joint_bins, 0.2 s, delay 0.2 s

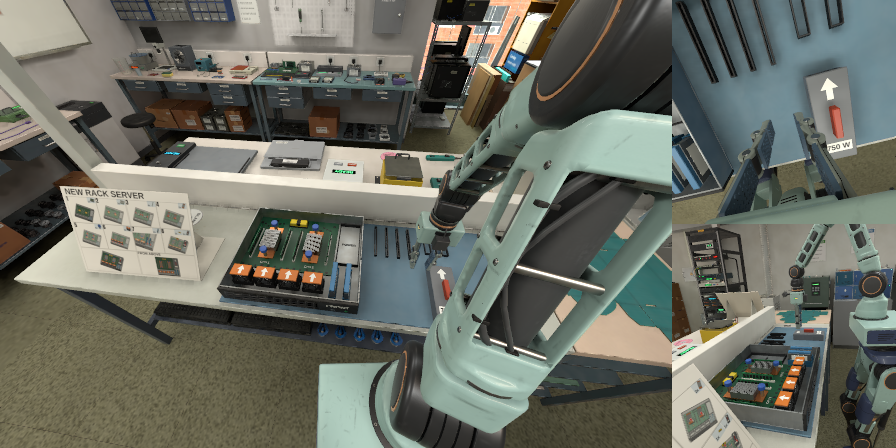R joints 23 16 3 129 -1 35 -11, 369 -129 128, 0 1 -100, -16 -99 -1, 33. Torso joints 442. Base. Head -1 47. Camera 0 134 698, 68 -1 -73, -2 -100 0

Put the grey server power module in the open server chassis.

142 130 124 130 130 124 108 61 128 128 128 128 128 128
